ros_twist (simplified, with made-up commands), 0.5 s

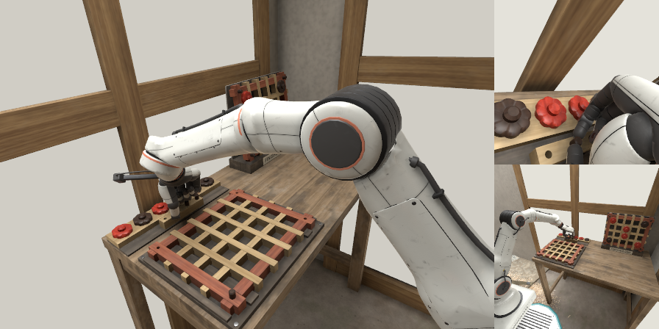R 796 -141 31, 5 -4 -100, 63 -78 6, 0, tips 24 51 155, 26 83 158, 9 62 105, -14 57 94, -30 55 85. Base. Camera 213 332 524, 50 -75 -44, -84 -53 -6

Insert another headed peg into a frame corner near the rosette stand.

twist: {linear: {x: 0.001, y: -0.001, z: 0.014}, angular: {x: 0.00, y: 0.00, z: 0.00}}
gripper: {position: 0.000}
thumb: {thumb_x: 0.000, thumb_y: 0.004, thumb_z: -0.003}
index: {index_x: 0.000, index_y: -0.004, index_z: -0.005}
middle: {middle_x: 0.000, middle_y: 0.000, middle_z: -0.016}
ring: {ring_x: -0.001, ring_y: 0.000, ring_z: -0.013}
little: {little_x: 0.002, little_y: 0.002, little_z: -0.013}
cmd_vel: {linear: {x: 0.000, y: 0.000}, angular: {z: 0.000}}
